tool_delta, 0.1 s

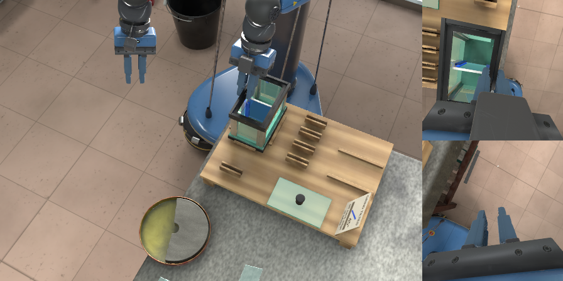R -215 911 741, -12 93 -35, -97 -19 -15, 22. L 58 931 707, -14 95 -28, -88 1 47, 14. Base. Camera 1091, -3 85 52, 100 3 0

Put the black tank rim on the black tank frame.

R500500500 L501500501500500500540 B500500500
